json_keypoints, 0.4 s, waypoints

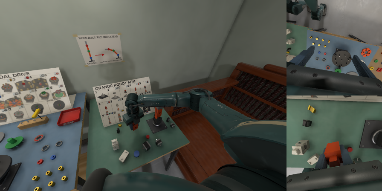R 453 -111 106, 1 1 -100, 25 -97 -1, 32. L 274 393 379, 0 0 -100, 0 100 0, 110. Base. Head -22 38. Camera 109 -32 621, 73 -29 -62, -37 -93 0
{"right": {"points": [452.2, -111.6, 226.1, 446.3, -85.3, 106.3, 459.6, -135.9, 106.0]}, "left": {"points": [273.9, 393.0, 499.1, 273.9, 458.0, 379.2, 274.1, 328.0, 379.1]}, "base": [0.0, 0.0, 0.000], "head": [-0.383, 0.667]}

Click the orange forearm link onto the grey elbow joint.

{"right": {"points": [462.2, -197.0, 355.6, 461.6, -185.9, 235.6, 464.3, -206.5, 235.5]}, "left": {"points": [274.0, 393.3, 499.0, 274.0, 458.4, 379.0, 274.2, 328.4, 378.9]}, "base": [-0.2, -0.1, 0.000], "head": [-0.381, 0.667]}
